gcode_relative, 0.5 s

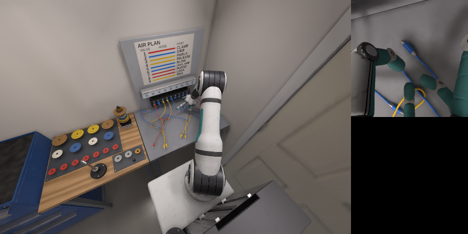R 661 -293 57, 36 17 -92, -83 -38 -40, 32, tips 0 -24 133, 113 -37 129, 14 20 133, -14 19 133, -112 -37 129. Base. Camera 12 150 820, 57 -29 -77, -45 -89 0

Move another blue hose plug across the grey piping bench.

G91 G1 X0.5 Y5.3 Z-23.9 A1.1 B1.3 C1.6 S31.9
